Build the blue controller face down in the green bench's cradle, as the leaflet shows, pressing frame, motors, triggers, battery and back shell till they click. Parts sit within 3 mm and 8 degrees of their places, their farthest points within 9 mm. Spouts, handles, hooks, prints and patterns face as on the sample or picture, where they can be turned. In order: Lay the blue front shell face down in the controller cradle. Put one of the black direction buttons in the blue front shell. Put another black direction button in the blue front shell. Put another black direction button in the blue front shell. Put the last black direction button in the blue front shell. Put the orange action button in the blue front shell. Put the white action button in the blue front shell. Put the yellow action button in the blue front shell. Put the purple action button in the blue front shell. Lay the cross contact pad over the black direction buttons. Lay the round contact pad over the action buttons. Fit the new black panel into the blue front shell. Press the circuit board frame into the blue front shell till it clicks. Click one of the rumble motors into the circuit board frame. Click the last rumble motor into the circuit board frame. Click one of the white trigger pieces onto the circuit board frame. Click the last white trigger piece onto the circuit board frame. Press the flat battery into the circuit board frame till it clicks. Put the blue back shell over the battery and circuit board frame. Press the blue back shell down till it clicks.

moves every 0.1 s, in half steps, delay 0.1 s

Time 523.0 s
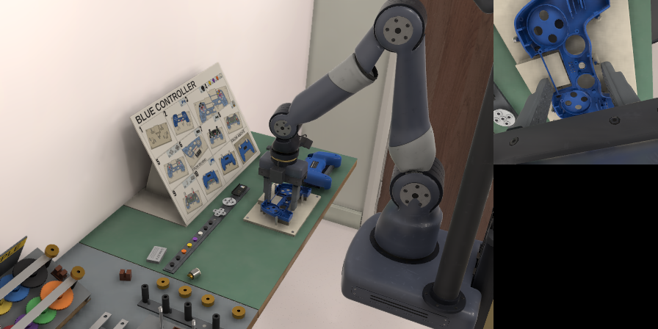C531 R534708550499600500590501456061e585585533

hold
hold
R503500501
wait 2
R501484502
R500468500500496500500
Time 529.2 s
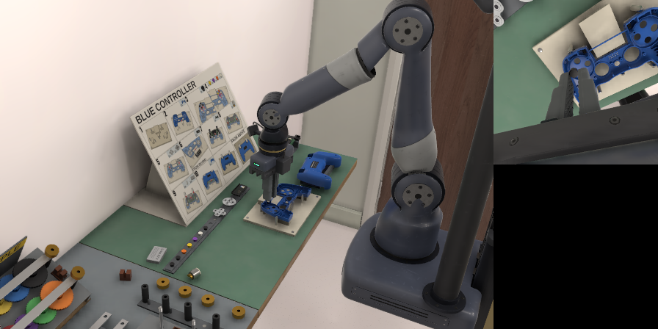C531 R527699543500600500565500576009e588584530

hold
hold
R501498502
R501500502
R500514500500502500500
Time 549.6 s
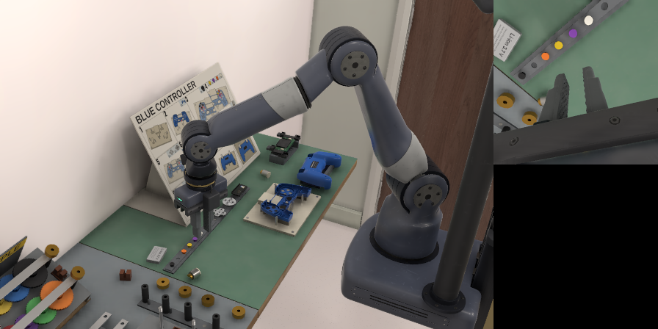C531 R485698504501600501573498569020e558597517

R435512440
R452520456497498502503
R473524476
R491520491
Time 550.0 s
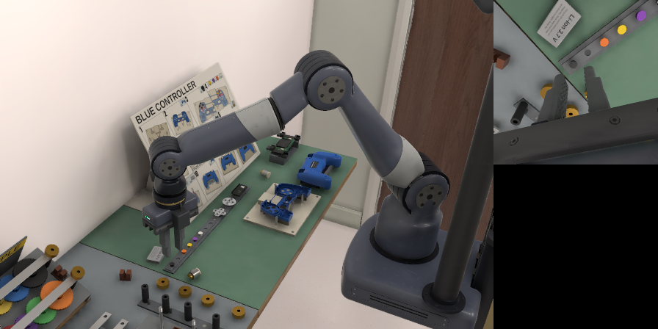C531 R472702492501600500572499570023e547607511

R499512498
hold
hold
hold
hold
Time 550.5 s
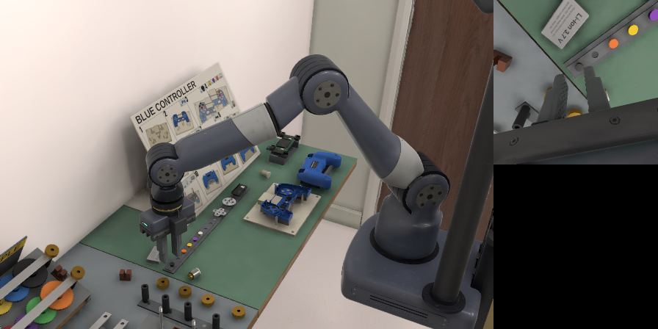C531 R471705492500600500572500570023e545609510

R505512504501500502493
R508524507
R507526505
R504520503
R504512503
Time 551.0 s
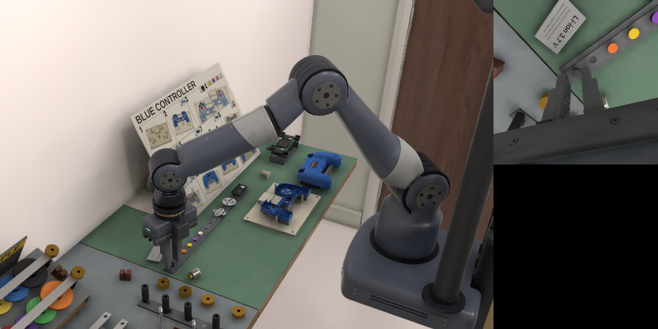C531 R472709493500600500572500570016e544610510

R503504501
R503500501
R503500501500500500492
hold
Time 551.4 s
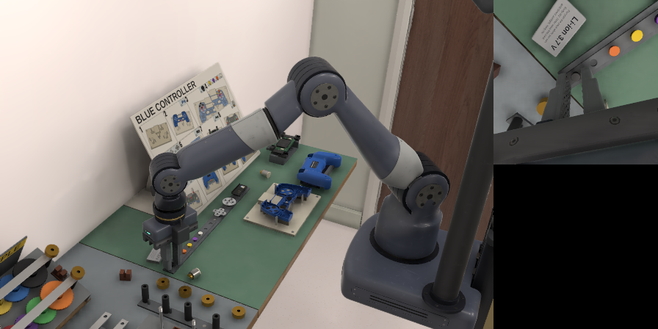C531 R472711493500600500572500570016e544610510

hold
hold
R501498502500500500497
hold
hold
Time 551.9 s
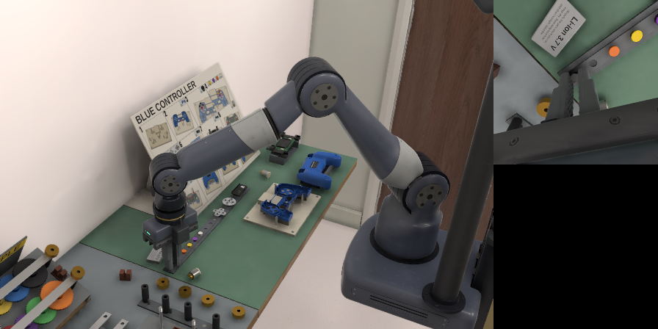C531 R472711493500600500572500570009e543610510

hold
R503488501
R503474501
R506458503
R517446514
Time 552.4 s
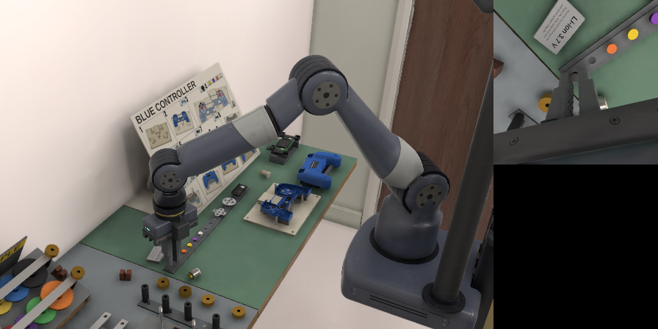C531 R472707493500600500572500570009e544610510

R544444537
R573456560
R589476574
R594492578
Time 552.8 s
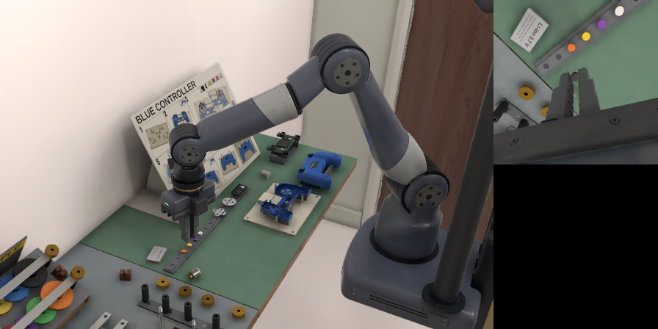C531 R483697502499600500572500570009e554600515

R597498583
R595500580500502500500
R595500580
R596500582
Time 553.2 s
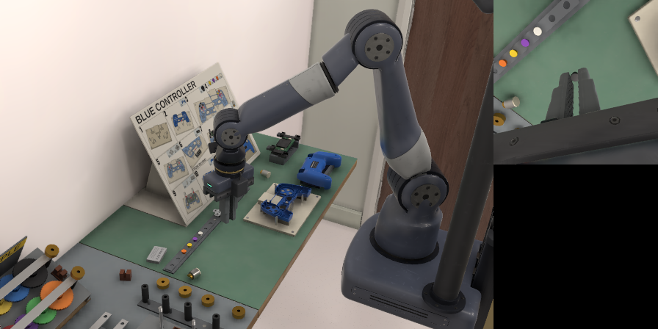C531 R504697520499600500572501569009e570590523

R593500576
R588500572
R574500562
R558500550501502497500
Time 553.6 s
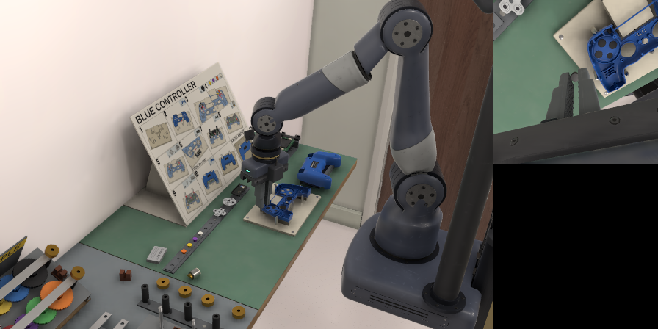C531 R524698536499600500572501569009e586584528

R536506532
R520510519
R507506508500500500500
R504502503
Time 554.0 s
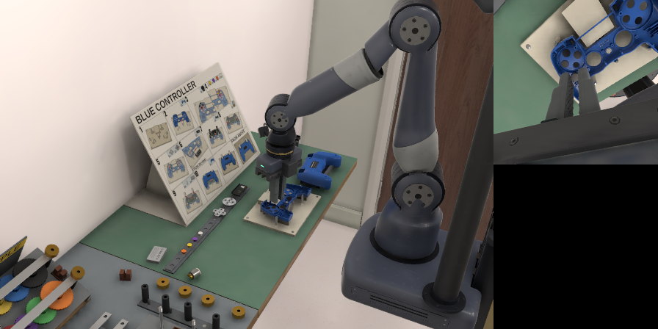C531 R531699542500600500573500568009e591583529

hold
hold
R498516501
R498532501
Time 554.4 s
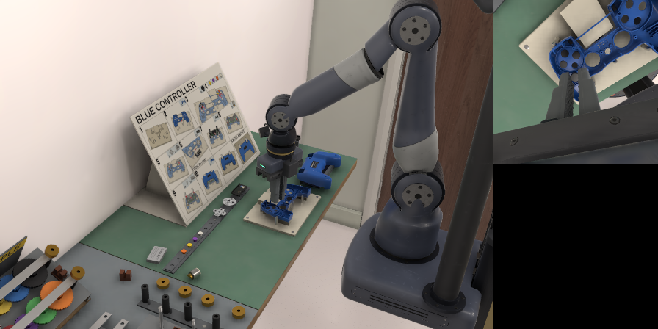C531 R531699542500600500573500568009e591583529

R500534500
R502524499
R502512499
hold
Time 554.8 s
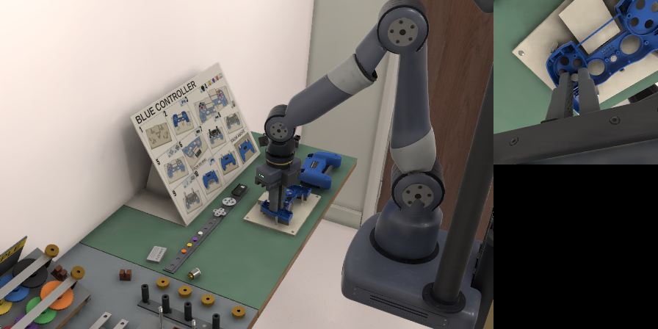C531 R531706542500600500573500568009e586585530

hold
R501500502500500500503
hold
hold
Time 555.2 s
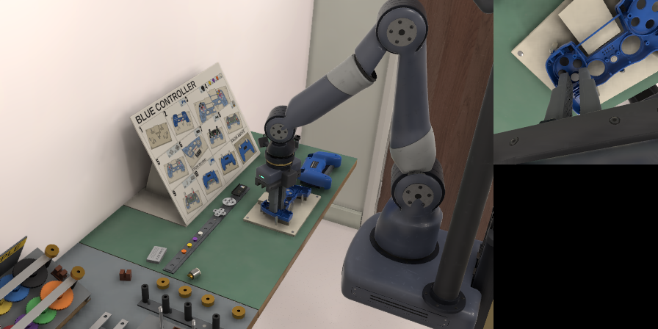C531 R531706542500600500573500568012e585585530

hold
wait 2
R500488500
R499476498
R485468490
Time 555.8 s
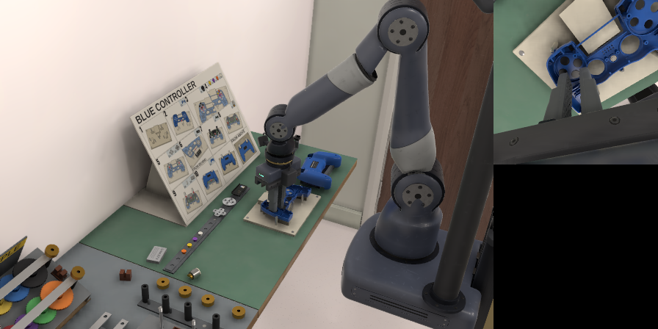C531 R530704542500600500573500568012e586585530

R467466477500502500500
R438476454
R414490436500504500505
R402498426500504500500
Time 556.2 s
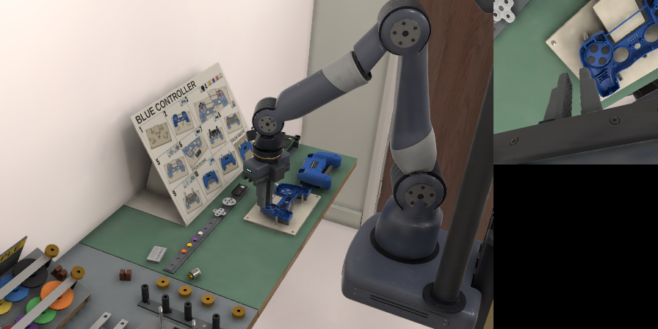C531 R520699535500600500574500568013e585585528

R402500426500504500500
R399500426
R399502426499504503500
R404502430499504503500
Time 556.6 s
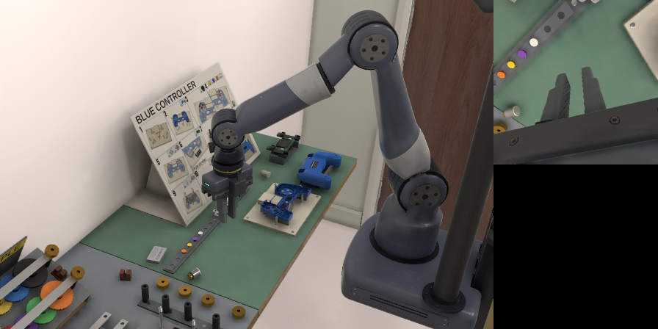C531 R498699518501600501576499566017e569591523

R411502435498504501506
R426512445
R446520461
R469524478
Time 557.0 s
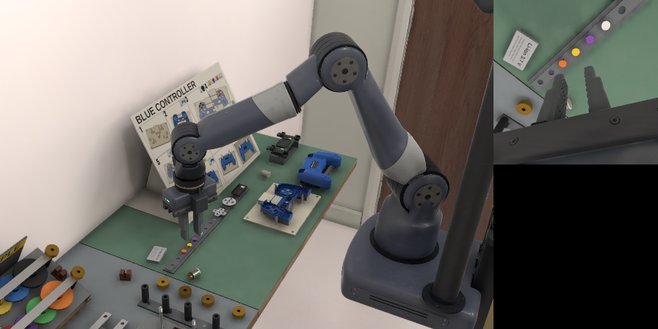C531 R480701505500600500577500564023e554600517

R488522491
R499512498
R503502501
hold
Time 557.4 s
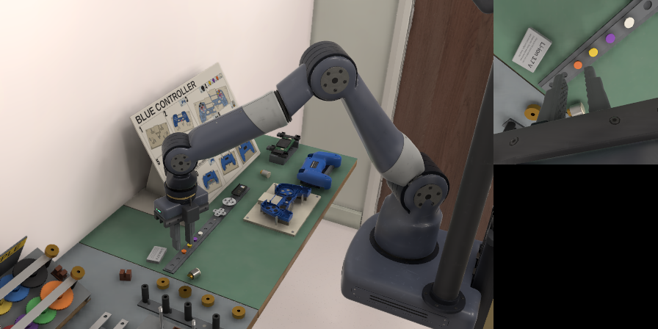C531 R477704503500600500577500564023e549604515

hold
R505514502500502500493
R511526503
R508528502
R504520503
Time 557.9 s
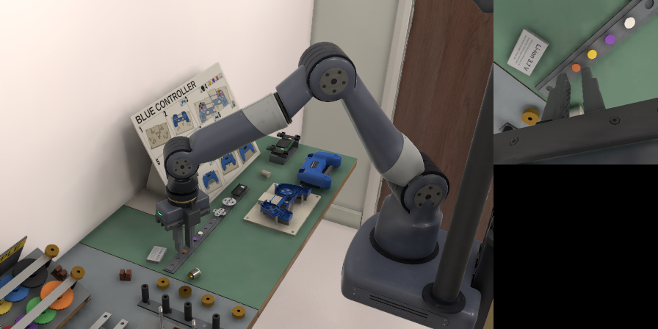C531 R478707503500600500578500563016e549605515

R503512501
hold
hold
R501498502501500502492
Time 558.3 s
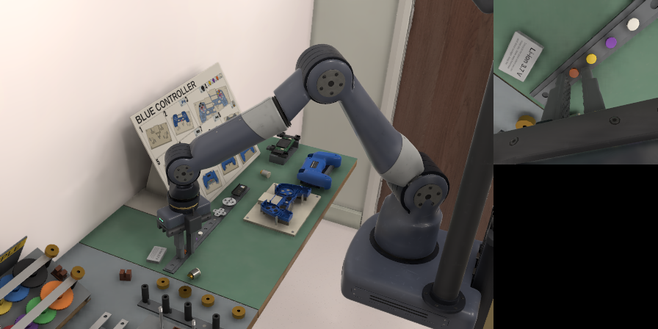C531 R478711503500600500578500563016e547606515

hold
hold
R503498501500500500497
hold
hold
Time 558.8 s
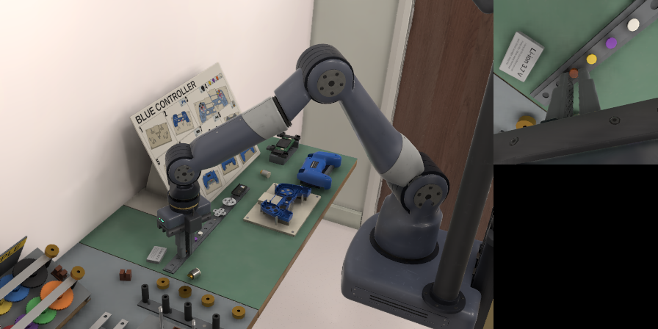C531 R478711503500600500578500563009e548605515

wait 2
R503488501
R504474503
R509452509500496500500
R521438521500492500500
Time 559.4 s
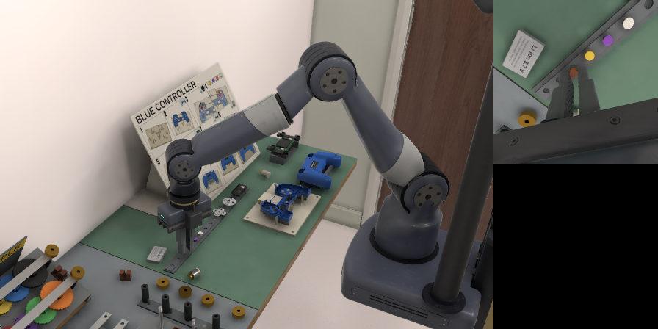C531 R479707503500600500577500563009e549604515

R549444551500484500500
R576466579499476498500
R588484593499472498500
R593494597500470500500
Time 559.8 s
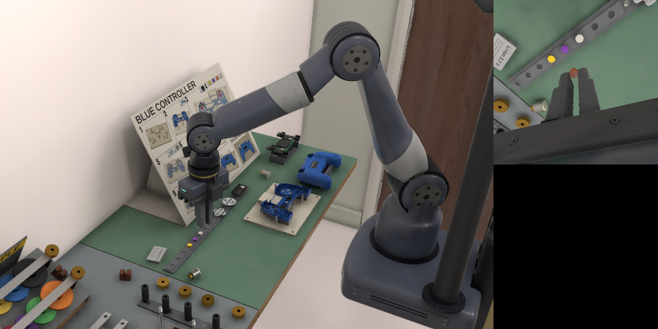C531 R491697516500600500568500574009e560596521

R595500596500470500500
R597500600500470500500
R595500596500470500500
R595500596500470500500
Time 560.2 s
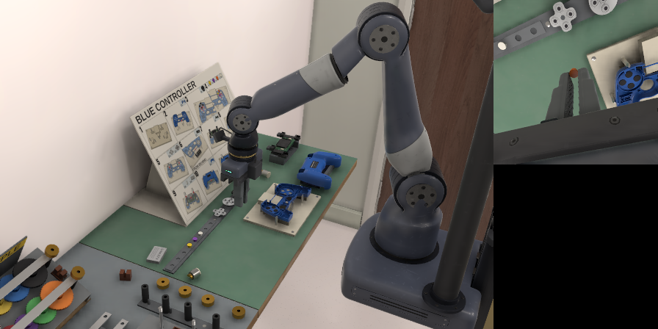C531 R511697537499600500549501587009e576588528

R592500595501470497500
R586500589501472497500
R573500578502476499500
R561502564502482499500
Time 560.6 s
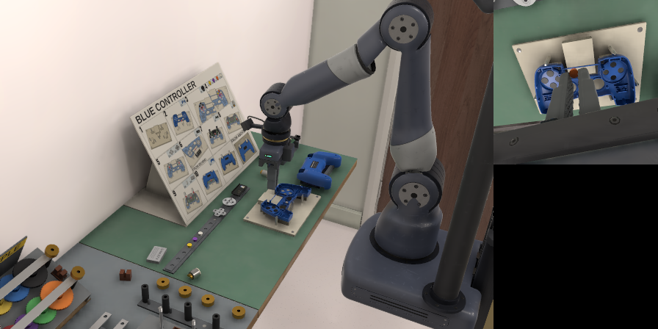C531 R530698557500600499529501596009e588584533

R540506544502488499500
R523510524500492500500
R509508511
hold
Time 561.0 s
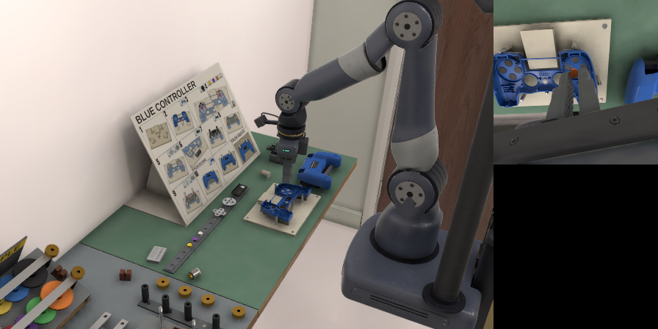C531 R538699565499600499521501598009e592583534

R500500500502500499500
hold
hold
R499514503
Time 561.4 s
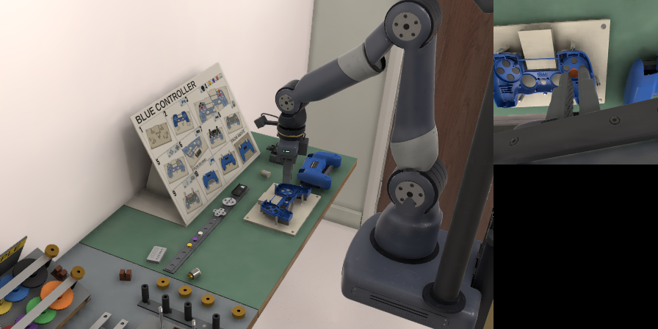C531 R538699565500600500521500598009e592584535

R498528501
R500530500500498500500
R500522500
R501512502
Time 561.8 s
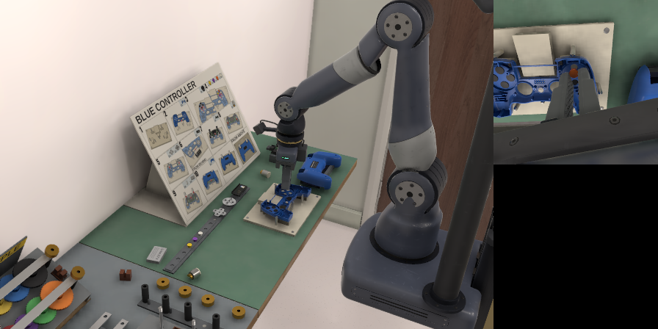C531 R538705565500600500520500598009e588584537

hold
hold
hold
R502500499500500500503
hold
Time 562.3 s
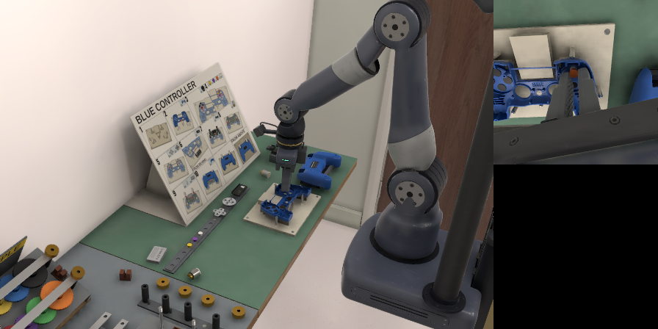C531 R538706565500600500520500598009e587585537

R500498500
hold
R500500500
hold
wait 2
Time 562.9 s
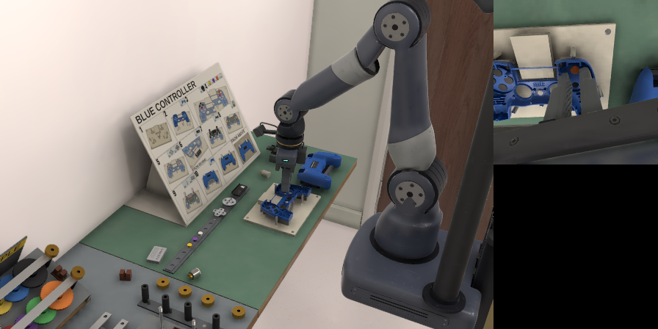C531 R538706565500600500520500598012e587585537

hold
R500488500
R499476498500504500500
R485466485500514500500
R465466469500530500500
R434478447500552500500
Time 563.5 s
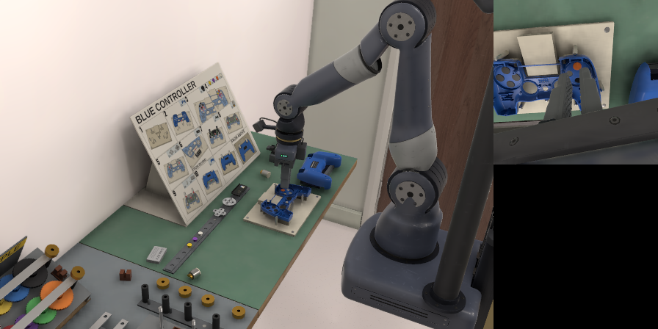C531 R536701564500600500524500597012e590584535

R413492430500572500505
R403500421500580500500
R399502417500584500500
R401502418500584500500
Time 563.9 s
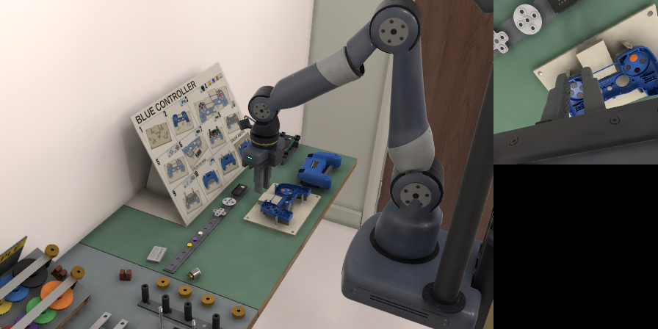C531 R519698550500600501567499574017e581586533

R401502418501582502500
R405502420499580503500
R407504424499576503505
R424512437499564503500
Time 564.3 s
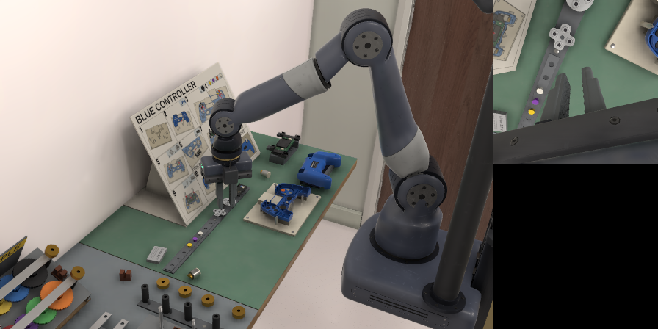C531 R497699532500600501598499522017e566592528

R444522453498548501500
R468524475498530501500
R485524490500514500500
R498514497
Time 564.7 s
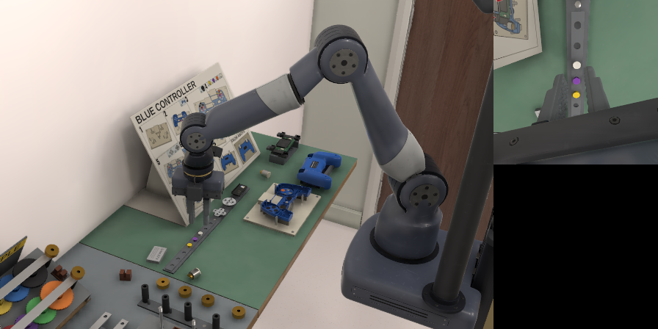C531 R484703521500600500599500485022e555599523

hold
hold
hold
hold
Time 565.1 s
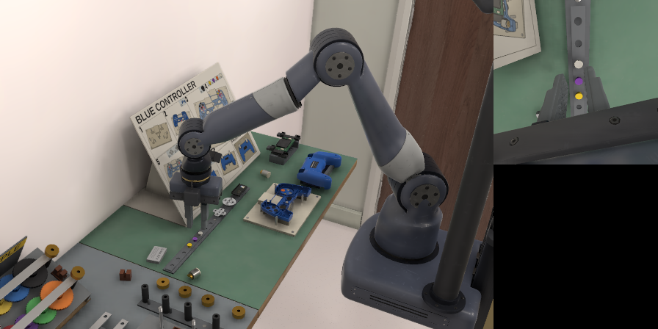C531 R484705520501600500599499483022e554600523

R507512501499500503494
R512526500
R510528501500500500500
R504520500
R503512501
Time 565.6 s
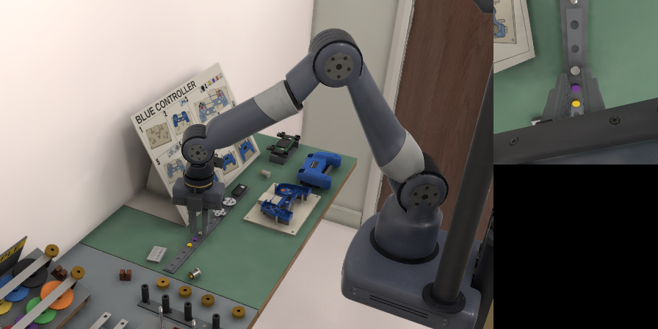C531 R485709520500600500599500483016e553600523

R503504501
hold
R503498501500500500491
hold
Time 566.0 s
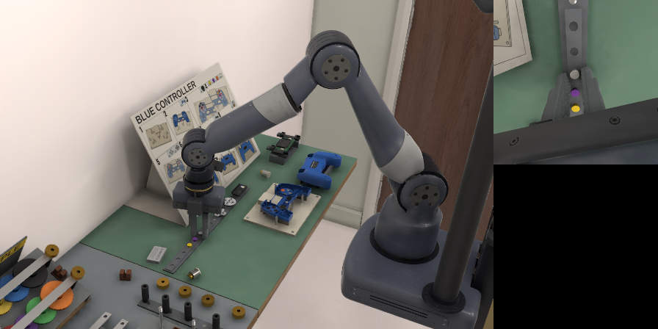C531 R485711520500600500599500483016e552601523

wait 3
R501500502500500500497
hold
hold
R503488501
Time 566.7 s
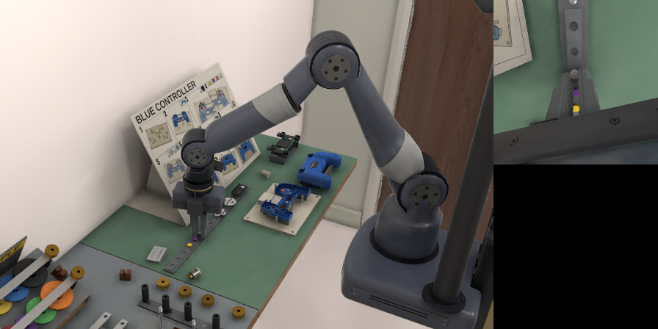C531 R485711520500600500599500483009e552601523

R503474501
R508452507
R524438519
R555444545
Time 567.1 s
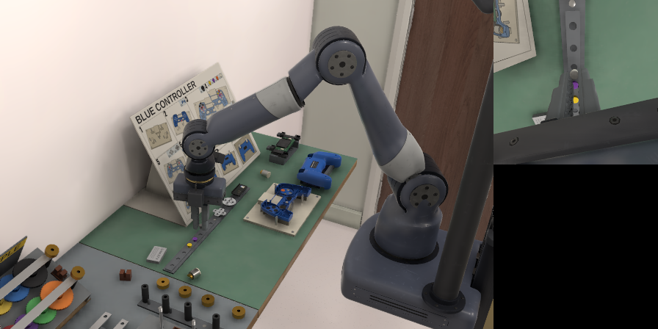C531 R486703521500600500599500483009e555599523

R582466569
R599484582500502500500
R602496585
R604500584
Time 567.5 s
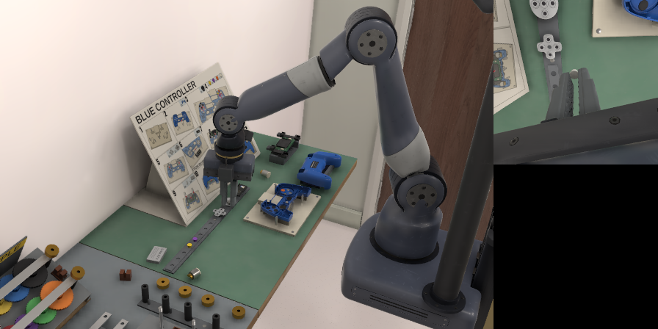C531 R504697536500600500598500482009e570590528

R604500584
R601500583
R595500580500502500500
R583500571
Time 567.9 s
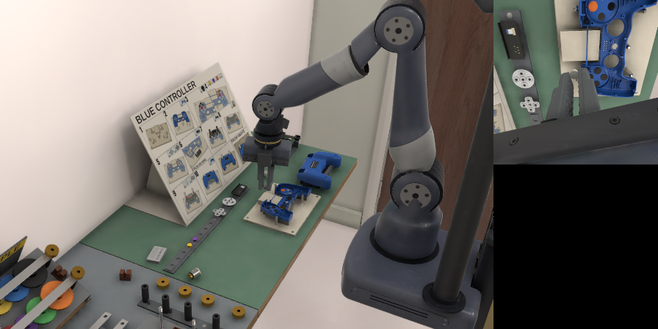C531 R526697554499600500598501482009e585585533

R565502555
R545508536
R526512522
R510508510
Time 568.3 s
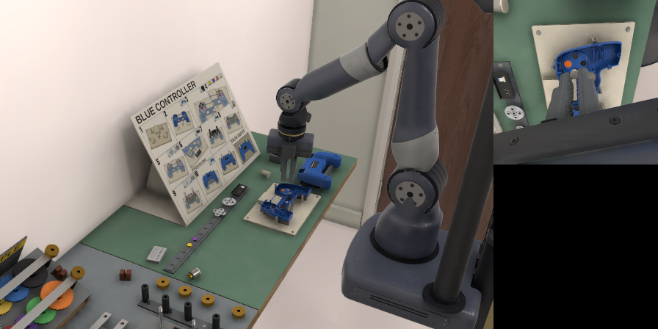C531 R539699564499600500598501481009e593583534

hold
hold
hold
R500516500
R500530500
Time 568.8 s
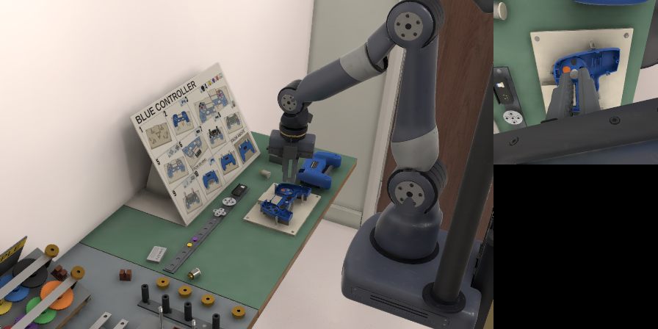C531 R539700565499600500598501481009e593583534

R499532503
R501524502
R502512499
hold
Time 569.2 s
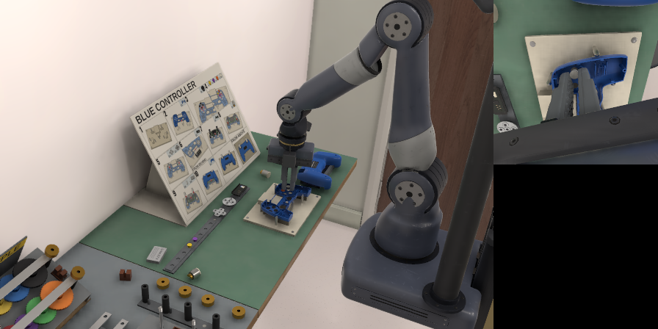C531 R539706565500600500598500481009e588585537

R500500500
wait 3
R503498501500500500503
hold
R500500500
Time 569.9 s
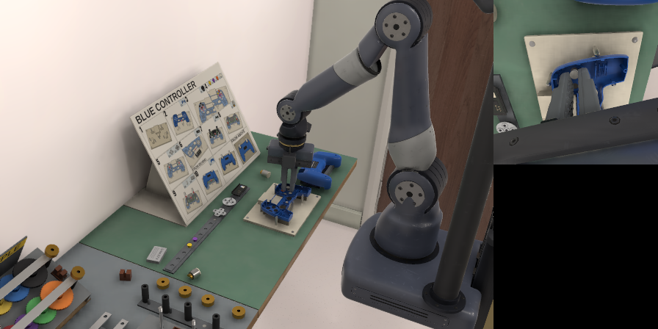C531 R539706565500600500598500481010e588585537

R500500500
hold
hold
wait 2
R500490500
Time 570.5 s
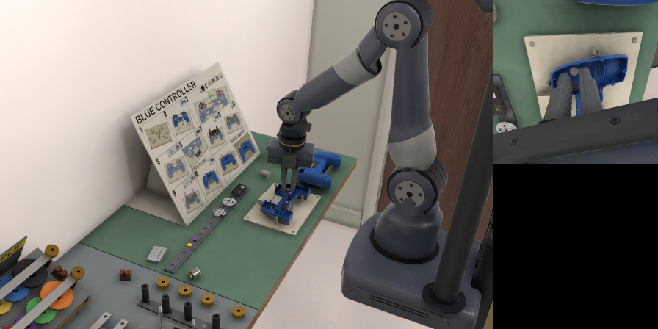C531 R539706565500600500598500481012e588585537

R499478498
R486468487500496500500
R467464470499490498500
R440476446500482500500
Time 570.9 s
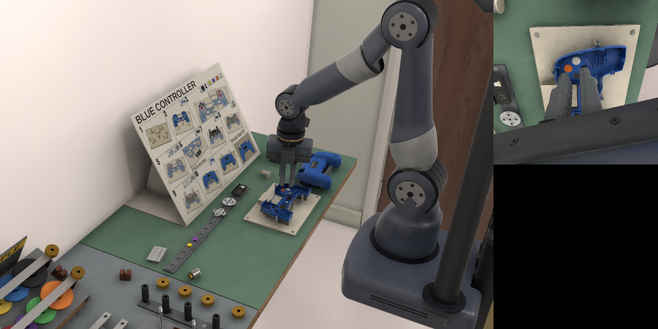C531 R537701563500600500599500484012e590584535

R420490426500474500500
R408498414500472500500
R407500412498470501511
R408502414498470501500
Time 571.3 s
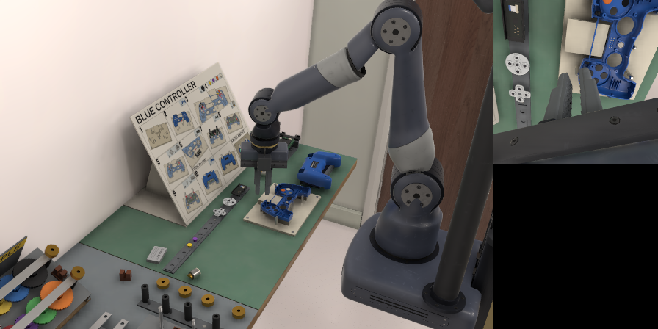C531 R519698547500600501600500502012e583585532

R408502414498472501507
R406502410498472501500
R408500414498472501500
R409502415498472501500
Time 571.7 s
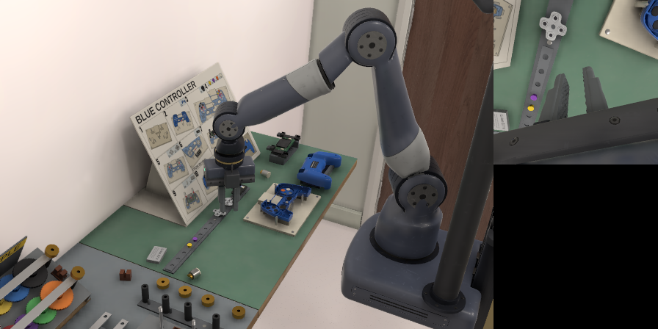C531 R499699527500600500597500524020e569590527

R418504422498474501500
R433512437498478501500
R448520451498484501503
R470524471500490500500
